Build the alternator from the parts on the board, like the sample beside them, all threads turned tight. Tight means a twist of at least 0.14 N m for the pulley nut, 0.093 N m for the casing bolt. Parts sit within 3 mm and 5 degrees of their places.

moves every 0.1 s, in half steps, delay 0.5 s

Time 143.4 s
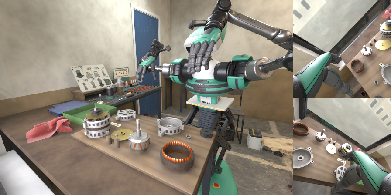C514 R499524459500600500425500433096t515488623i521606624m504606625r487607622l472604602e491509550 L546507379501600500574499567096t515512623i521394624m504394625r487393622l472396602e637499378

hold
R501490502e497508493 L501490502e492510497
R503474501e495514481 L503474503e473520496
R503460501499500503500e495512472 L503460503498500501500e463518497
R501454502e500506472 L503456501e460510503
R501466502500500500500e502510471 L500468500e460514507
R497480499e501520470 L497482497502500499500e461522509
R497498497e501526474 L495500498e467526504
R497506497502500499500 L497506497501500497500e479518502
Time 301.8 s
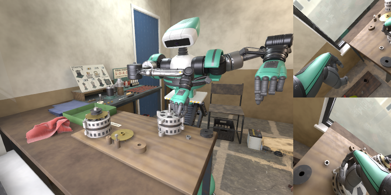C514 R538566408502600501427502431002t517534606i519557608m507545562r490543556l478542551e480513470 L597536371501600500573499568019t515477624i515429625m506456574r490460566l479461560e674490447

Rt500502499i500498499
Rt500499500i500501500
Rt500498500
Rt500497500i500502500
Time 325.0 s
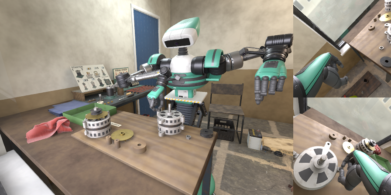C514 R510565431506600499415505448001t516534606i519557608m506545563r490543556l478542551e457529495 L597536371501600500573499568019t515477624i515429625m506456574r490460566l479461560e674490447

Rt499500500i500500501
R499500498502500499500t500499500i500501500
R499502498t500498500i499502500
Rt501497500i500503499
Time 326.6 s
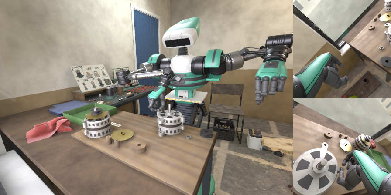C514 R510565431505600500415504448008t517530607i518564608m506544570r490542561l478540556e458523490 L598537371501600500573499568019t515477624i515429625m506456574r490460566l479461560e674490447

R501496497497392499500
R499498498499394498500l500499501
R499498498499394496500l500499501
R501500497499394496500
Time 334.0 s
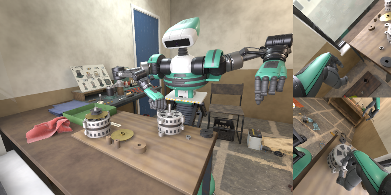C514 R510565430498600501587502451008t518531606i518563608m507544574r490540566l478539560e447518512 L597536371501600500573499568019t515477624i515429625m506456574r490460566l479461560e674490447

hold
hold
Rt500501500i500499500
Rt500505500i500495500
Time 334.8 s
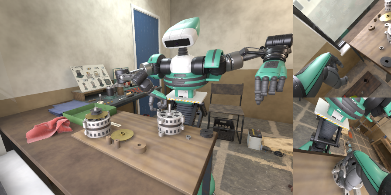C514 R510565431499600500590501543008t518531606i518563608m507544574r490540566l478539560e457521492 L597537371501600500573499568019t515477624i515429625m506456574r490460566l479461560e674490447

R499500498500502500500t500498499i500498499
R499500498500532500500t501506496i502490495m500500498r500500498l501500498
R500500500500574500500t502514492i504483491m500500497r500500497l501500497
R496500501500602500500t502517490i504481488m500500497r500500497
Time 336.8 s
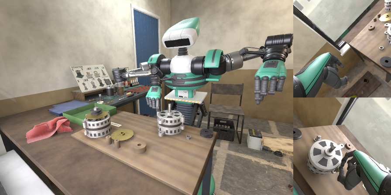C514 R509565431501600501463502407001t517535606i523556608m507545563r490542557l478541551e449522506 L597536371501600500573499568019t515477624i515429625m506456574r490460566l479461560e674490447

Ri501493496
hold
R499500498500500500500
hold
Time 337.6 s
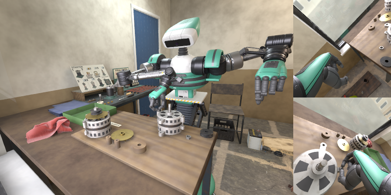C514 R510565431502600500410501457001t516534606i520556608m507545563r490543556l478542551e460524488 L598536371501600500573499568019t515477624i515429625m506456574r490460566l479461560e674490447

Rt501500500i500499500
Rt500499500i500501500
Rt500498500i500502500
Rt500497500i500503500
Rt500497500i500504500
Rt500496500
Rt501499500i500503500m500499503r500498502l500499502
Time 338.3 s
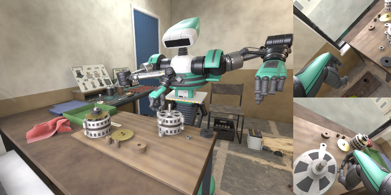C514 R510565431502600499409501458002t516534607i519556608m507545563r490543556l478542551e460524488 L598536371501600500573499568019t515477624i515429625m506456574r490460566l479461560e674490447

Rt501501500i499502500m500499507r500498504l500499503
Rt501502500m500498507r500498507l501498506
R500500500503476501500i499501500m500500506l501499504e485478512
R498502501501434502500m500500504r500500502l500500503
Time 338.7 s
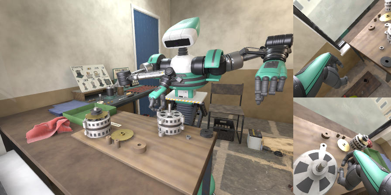C514 R510565431502600500409501458007t516530607i520560608m507545563r490543556l478542551e460524488 L597537371501600500573499568019t515477624i515429625m506456574r490460566l479461560e674490447

R498500501500404500500m500501503r500500502l500500502
R498498501499392498500r500500502e443478595
R500498500497388499500r500500502
R500498500497388499500r500500502l501500501
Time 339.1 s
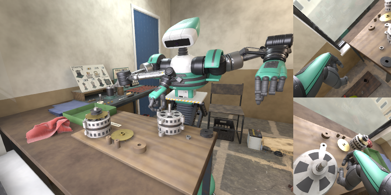C514 R510565431502600500410501456007t517530607i519563608m507543570r490541562l478540556e460524488 L597537371501600500573499568019t515477624i515429625m506456574r490460566l479461560e674490447

R502498499497390499500e472488577
R501496497497394499500
R501498497497398497500l500499501
R499498496497400497500
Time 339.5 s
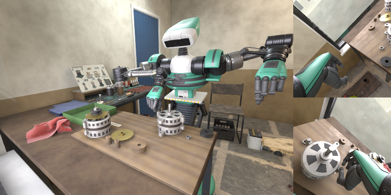C514 R509565431500600502456502410008t517531607i518563608m507544574r490541564l478540558e452518500 L597536371501600500573499568019t515477624i515429625m506456574r490460566l479461560e674490447

R499498496499400498500
R501498497499396498500
R501498497499392498500
R502500499497388499500
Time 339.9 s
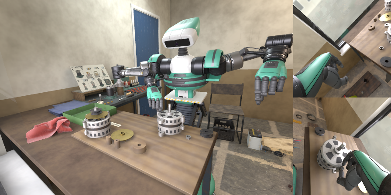C514 R510566431498600502531503405008t517531607i518563608m507544574r490541566l479540559e446516515 L597537371501600500573499568019t515477624i515429625m506456574r490460566l479461560e674490447

R502500499497388499500e535512420
R503500501500388500500
R501498502500398500500
R501500502500436500500
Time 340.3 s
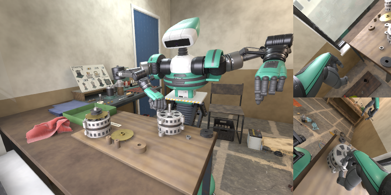C514 R510565430498600501586502449008t517531607i518563608m507544574r490541566l478539560e446518513 L597536371501600500573499568019t515477624i515429625m506456574r490460566l479461560e674490447

hold
hold
R498500501
hold
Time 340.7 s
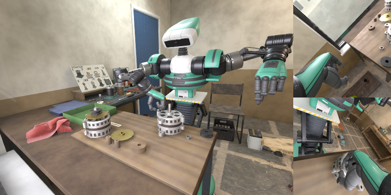C514 R510565430499600500597501525008t517531607i518563608m507544574r490541566l478539560e453521498 L597536371501600500573499568019t515477624i515429625m506456574r490460566l479461560e674490447

hold
hold
R500500500
hold
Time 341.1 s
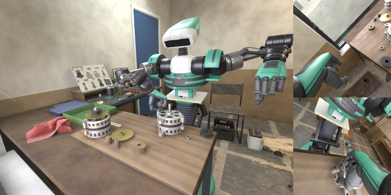C514 R510565431499600500590501543008t517531607i518563608m507544574r490541566l478539560e457521492 L597537371501600500573499568019t515477624i515429625m506456574r490460566l479461560e674490447

hold
R500500500t501503500i500497500
Rt500505500i500495500
R503502501i500495500
Ri500501500
hold
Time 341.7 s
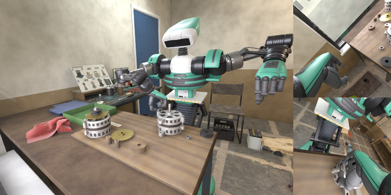C514 R510565430499600500590501543008t517531607i518563608m507544574r490541566l478539560e457521492 L597537371501600500573499568019t515477624i515429625m506456574r490460566l479461560e674490447

R499500498499500498500t501501498i501495498
R500500500499510498500t501509494i502487494m500500498r500500497l501501498
R500498500500548500500t503515490i504481489m500500497
R497498499501586502500t502517490i504481488m500500497r500500497l501500497
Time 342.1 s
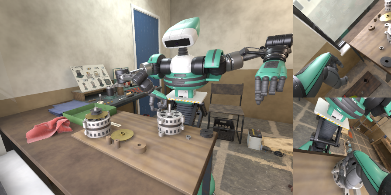C514 R511566430499600500590501543001t517535607i518559608m507544574r490541566l478539560e457521492 L598537371501600500573499568019t515477624i515429625m506456574r490460566l479461560e674490447

R496498500500606500500t502518489i504480487m500500497r500500497l501500497
R496498500499612498500m500500497r500500497
R498500501499612498500t502517490i504482488m500500497r500500497l500500498
R498500501500610500500t502515491i503483489m500500497r500500497l500500498
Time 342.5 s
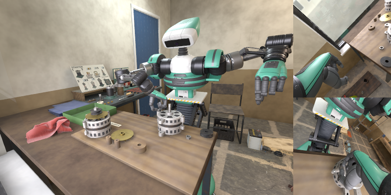C514 R511566430500600500593501537000t518536605i518559608m507544572r490541565l479539559e456522493 L598537371501600500573499568019t515477624i515429625m506456574r490460566l479461560e674490447

R501500502502610499500t501514491i503484490m500500497l500500498
R501500502501610497500t501513492i503485491m500500497r500501497l500501498
R501500502501610497500t502512493i503486492m500500497l500501498
R501500502500610500500t501511493i502488492m500501498
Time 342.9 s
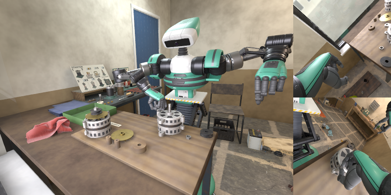C514 R510566430499600500594501465000t518536606i519558608m507544568r490540561l479539555e449522507 L597537371501600500573499568019t515477624i515429625m506456574r490460566l479461560e674490447

R503500501503612501500t501510494i502489493r500501499l500501499
R503500501502612499500t501510495
R502500499502612499500t501509495i502490494r499501499l500501499
R500500500503612501500r499501499
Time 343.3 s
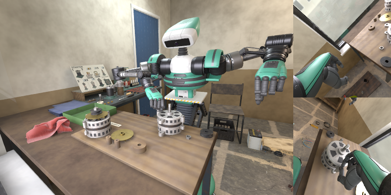C514 R509566430499600501542501409001t518535606i519558608m507544565r490541558l479540552e445519517 L597537371501600500573499568019t515477624i515429625m506456574r490460566l479461560e674490447

R499500498503612503500i502491494
R501500497503602503500t501509496i502492495
R501500497503564501500r500501500
Rt502508496
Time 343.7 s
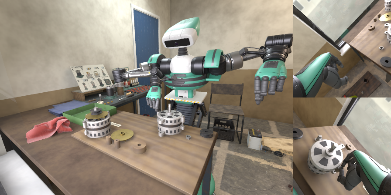C514 R509566431501600501465501406001t517535606i518557608m507545563r490542556l478541551e448521509 L597536371501600500573499568019t515477624i515429625m506456574r490460566l479461560e674490447

R499502498503504501500
hold
hold
R499500498500500500500t502509496
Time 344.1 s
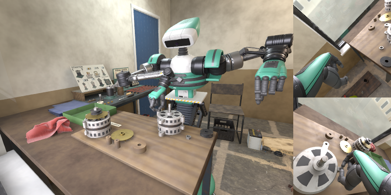C514 R510565431501600500412501453002t516534606i519557608m507545563r490543556l478542551e459526490 L598536371501600500573499568019t515477624i515429625m506456574r490460566l479461560e674490447

hold
hold
hold
Rt502507496i501493496
Rt501503499i500497499
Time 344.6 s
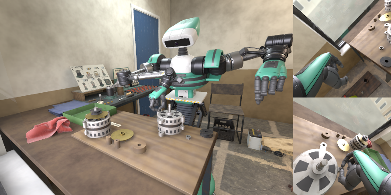C514 R510565431501600499410500457001t516534606i519557608m507545563r490543556l478542551e461524488 L598536371501600500573499568019t515477624i515429625m506456574r490460566l479461560e674490447

Rt500499500i500501500
hold
Rt500498500i500503500
Rt500497500i500503500
Rt500496500i499504500
Ri500502500
Rt501500500i500503500m500499504r500499502l500499501
Ri499502500m500498507r500500504l501498505
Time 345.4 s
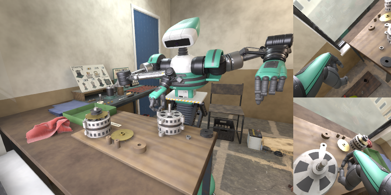C514 R510565431501600498410500457003t516533606i519557608m507545563r490543556l478542551e460524488 L598537371501600500573499568019t515477624i515429625m506456574r490460566l479461560e674490447

R501500502502496499500t501501500m500498507r500499504l500499504
R500500500503460501500t501501500m499500506r500497504l500500504e477474524
R499500498500420500500m499501504r500498504l501499504
R498498501500396500500m500501503r500499505l501499504e441466585
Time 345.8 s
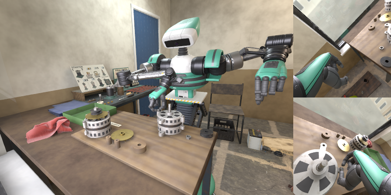C514 R510566431501600499410500457009t516529606i519561608m507545563r490543556l478542551e460524488 L597537371501600500573499568019t515477624i515429625m506456574r490460566l479461560e674490447

R499498503500390500500
R500498500497388499500m500500501
R501498497497388499500r500500501e465488591
R502498499497392499500
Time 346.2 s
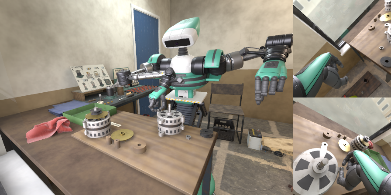C514 R510566431501600500414501448008t517530606i518563608m507543571r490541561l478540555e459522489 L598537371501600500573499568019t515477624i515429625m506456574r490460566l479461560e674490447

R501496497497396497500
R501498497499400496500
R499498496497402497500
R499498498497402499500
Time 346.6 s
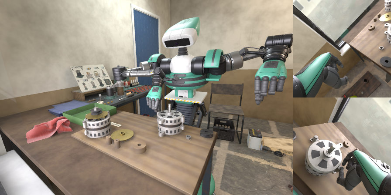C514 R510566431500600502473502404008t517531606i518563608m506544574r490540565l479539559e448517507 L597537371501600500573499568019t515477624i515429625m506456574r490460566l479461560e674490447

R499500498499400498500
R501498497500396500500
R502500499499392498500e527516427
R503500501497390499500
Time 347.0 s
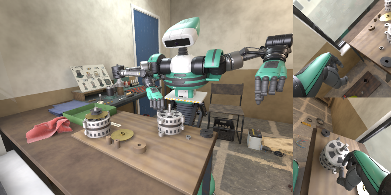C514 R510566430499600502545502411007t517531606i518563608m506544574r490540566l479539559e445516517 L597537371501600500573499568019t515477624i515429625m506456574r490460566l479461560e674490447

R503500501498388501500
R503500501500404500500e543500423
R500500500500446500500
R498500501501482502500
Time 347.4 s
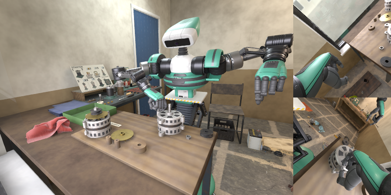C514 R510566430499600501592502462007t517531606i518563608m506544574r490540566l479539559e448519510 L597537371501600500573499568019t515477624i515429625m506456574r490460566l479461560e674490447

hold
hold
hold
Rt500501500i500498500
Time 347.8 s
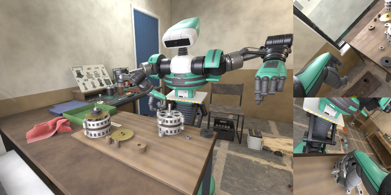C514 R511566430500600500594500535007t517531606i518563608m506544574r490540566l479539559e455521494 L597537371501600500573499568019t515477624i515429625m506456574r490460566l479461560e674490447

Rt500505500i500495500
R501500497497500499500
Ri500495500
Ri500500499
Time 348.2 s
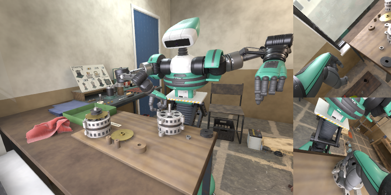C514 R510566431499600500590501543007t517531606i518563608m506544574r490540566l479539559e457520492 L597536371501600500573499568019t515477624i515429625m506456574r490460566l479461560e674490447

Rt500498500i500499499
R498500501500504500500t501503497i501493496m500500499r500500499
R498500501500536500500t502511493i503486492m500500497r500500497l500500498
R497500499500578500500t502518489i504480487l501500497
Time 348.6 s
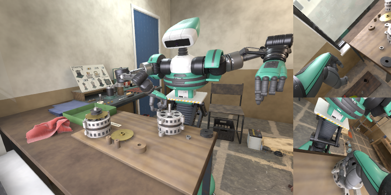C514 R511566430500600499590501543001t517535606i518560608m506544574r490540566l479539559e457520492 L597537371501600500573499568019t515477624i515429625m506456574r490460566l479461560e674490447

R497498499502604499500t502517490m500500497r500500497
R496498501502610499500t502518489i503480487m500500497r500500497l501501498
R499500503502612499500t501517490i503481488m500500497l501501498
R499500503500612500500t501516491i503482489m500500497r500500497l500500498
R501500502499612498500t501514492i503484490m500500497l500500498
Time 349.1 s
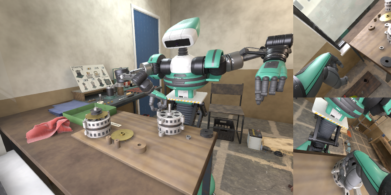C514 R511566430499600499594501534000t518536605i519559608m506544573r490540565l478539559e455521494 L598537371501600500573499568019t515477624i515429625m506456574r490460566l479461560e674490447

R501500504499610498500t501513493i502486491m500500497r500501497l500500498
R503500503502610499500t501511494i502488492m500500497l500501498
R503500503502608499500t501509495i501489493r500501498l500501498
R503500501501608502500m500501498r500501498
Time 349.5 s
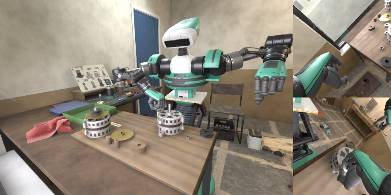C514 R510566430498600500592502461000t518536606i519558608m506544569r490540561l479540555e448520510 L597537371501600500573499568019t515477624i515429625m506456574r490460566l479461560e674490447

R502500499501610502500t502508495i501490494l500501499
R500500500501612502500m500501499r500501499
R500500500500612500500t502508496i502491495r499502499
R501500497501612502500t501508496i501492495
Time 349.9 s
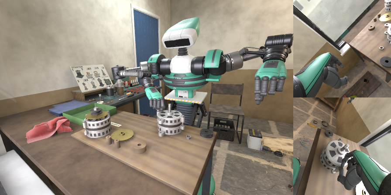C514 R509566430499600501538502407000t518535606i521557609m506544565r490541558l479540553e445517517 L597536371501600500573499568019t515477624i515429625m506456574r490460566l479461560e674490447

R501500497501610502500
R501500497501578502500
R500500496501536502500
hold
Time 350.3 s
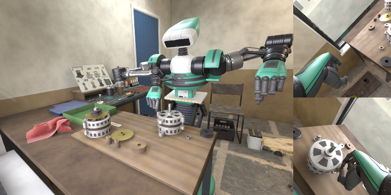C514 R509566431500600502463502407001t517534606i519557608m506545563r490542556l478542551e449519505 L597536371501600500573499568019t515477624i515429625m506456574r490460566l479461560e674490447

hold
R499500498
hold
hold
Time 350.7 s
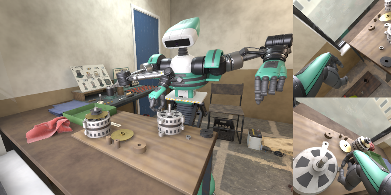C514 R510565431501600501412501453001t516534606i519557608m506545563r490543556l478542551e460525489 L598537371501600500573499568019t515477624i515429625m506456574r490460566l479461560e674490447

hold
R500500500
hold
hold
hold
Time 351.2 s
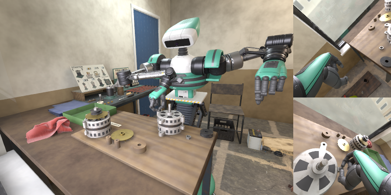C514 R510565431500600501410501456001t516534606i519557608m506545563r490543556l478542551e461523487 L598536371501600500573499568019t515477624i515429625m506456574r490460566l479461560e674490447

hold
Rt501504498i500496498
Rt500501500i500499500
Rt500499500i500501500
Rt500498500i500502500
Rt500497501i500503500
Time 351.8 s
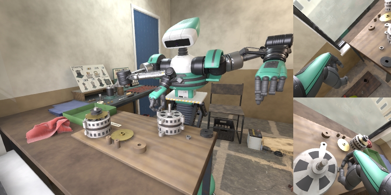C514 R510565431500600501410501457001t516534606i519557608m506545563r490543556l478542551e461523487 L597537371501600500573499568019t515477624i515429625m506456574r490460566l479461560e674490447

Rt500497501i500503500
Rt500497500i500504500m500500501r500499501l500500501
Rt501500499i499503500m500499505r500498504l500498504
Ri499502500m500500506l500499503
Rm500500506r500499506l501498505
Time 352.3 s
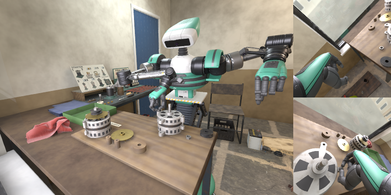C514 R510565431500600501410501457003t516533606i519558608m506545563r490543556l478542551e461523487 L597537371501600500573499568019t515477624i515429625m506456574r490460566l479461560e674490447

Rm500500506l501500503
Rm500499505r500500504l500500503
R500500500500480500500l500500502e487484511
R499500498500440500500r500500502
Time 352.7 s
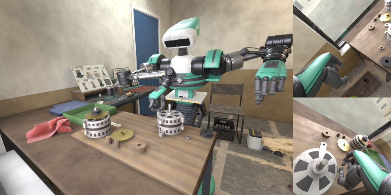C514 R510565431500600501410501457008t516530607i519562608m506544564r490542557l478541552e461523487 L597537371501600500573499568019t515477624i515429625m506456574r490460566l479461560e674490447

R499500496498406501500m500500501l501500501e447468572
R499498498497392499500l501500501
R500498500497388499500r500499501
R500498500499388498500e458488596
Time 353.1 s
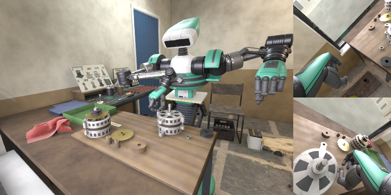C514 R510565431500600501410501457007t517531606i518563608m506544573r490541563l478540557e461523487 L597537371501600500573499568019t515477624i515429625m506456574r490460566l479461560e674490447

R502498499497390499500
R501498497497396499500
R501496497497398497500
R499496498499402496500
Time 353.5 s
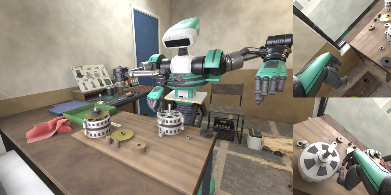C514 R510566430499600502446501416007t517531606i518563608m506543574r490541565l478540559e452518499 L597536371501600500573499568019t515477624i515429625m506456574r490460566l479461560e674490447

R499498498497404499500
R501500497497402499500
R501500497499398498500e516516453
R501500497499392498500
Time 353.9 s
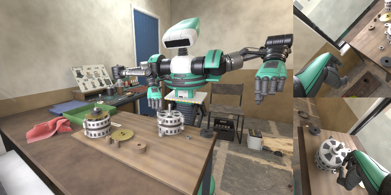C514 R510566430498600501520502402007t517531606i518563608m506543574r490540566l479540559e446516515 L597537371501600500573499568019t515477624i515429625m506456574r490460566l479461560e674490447

R502498499499390498500
R503502501500390500500
R500500500498392501500e544500416
R500500500498424501500
